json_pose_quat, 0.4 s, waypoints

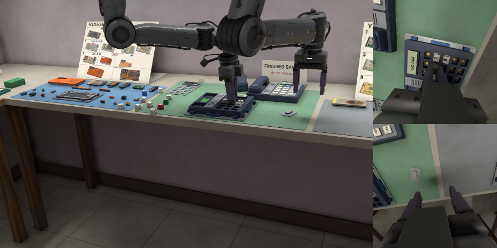R 272 -310 101, 0 0 -100, 0 -100 0, 71. L 291 -44 50, 8 -7 -99, -100 -1 -8, 13. Base. Camera -986 -480 494, 83 41 -38, 42 -91 -6
{"right": {"position": [0.272, -0.310, 0.101], "rotation": [0.002, -1.000, -0.002, -0.002], "gripper": 0.071}, "left": {"position": [0.291, -0.044, 0.050], "rotation": [0.006, -0.707, 0.705, -0.052], "gripper": 0.013}, "base": [0.000, 0.000, 0.000]}

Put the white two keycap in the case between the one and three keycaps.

{"left": {"position": [0.294, -0.045, 0.041], "rotation": [0.000, -0.708, 0.706, -0.004], "gripper": 0.009}}
